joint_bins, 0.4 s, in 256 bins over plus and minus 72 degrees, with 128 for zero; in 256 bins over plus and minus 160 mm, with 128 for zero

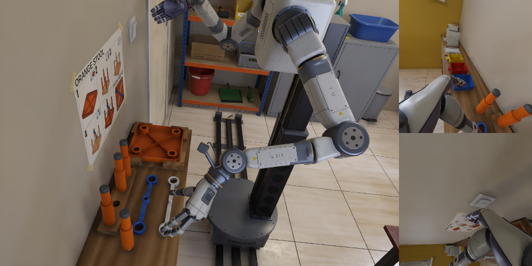R joints 26 32 -12 124 -105 56 -81, 506 -66 544, -3 99 14, 90 8 -43, 96, tips 15 -12 123, 21 106 124, 4 106 125, -13 107 122, -28 104 102. L joints -40 42 27 106 5 -40 125, 388 613 191, 75 -6 -66, 0 -100 9, 96, tips 15 12 123, 23 -106 124, 6 -106 125, -10 -40 66, -21 -39 60. Torso joints 886. Base. Camera 347 1073 839, -2 -78 -62, -99 -5 10

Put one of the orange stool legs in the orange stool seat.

128 128 128 128 128 128 128 255 128 128 128 128 128 128 128 128 128 128 128 128 128 128 128 129 132 123 125 113 129 140 255 128 128 128 128 128 128 128 128 128 128 128 128 128 128 128 128 128 128 128
